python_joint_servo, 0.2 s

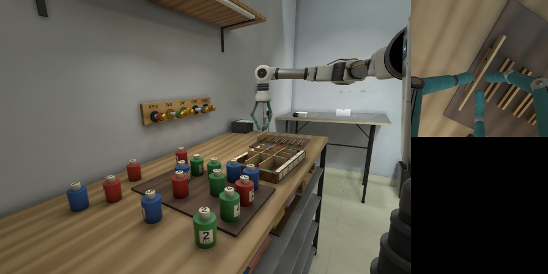R joints 89 62 -79 75 -95 94 6, 600 -423 76, 0 0 -100, -99 -11 0, 22, tips 0 -17 200, 15 9 200, -15 9 199. Torso joints 277. Base. Camera 104 604 303, 65 -72 -23, -75 -66 -5
arm.servo_j([1.561, 1.086, -1.382, 1.311, -1.650, 1.641, 0.108])
arm.gripper.move(0.022)
arm.move_thumb(0.000, -0.017, 0.200)
arm.move_index(0.015, 0.009, 0.200)
arm.move_middle(-0.015, 0.009, 0.199)
torso.move(0.277)
base.move(0.000, 0.000, 0.000)

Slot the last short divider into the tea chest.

arm.servo_j([1.554, 1.087, -1.384, 1.310, -1.649, 1.633, 0.106])
arm.move_thumb(0.000, -0.018, 0.200)
